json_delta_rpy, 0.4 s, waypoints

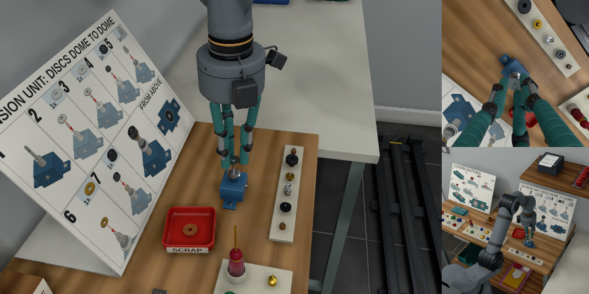R 610 -48 89, 1 0 -100, -100 0 -1, 23. Camera 494 448 529, 21 -74 -63, -97 -23 -4

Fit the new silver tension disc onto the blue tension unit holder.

{"arm": {"position": {"x": 0.3, "y": 0.2, "z": -18.3}, "grip": 0.11}}
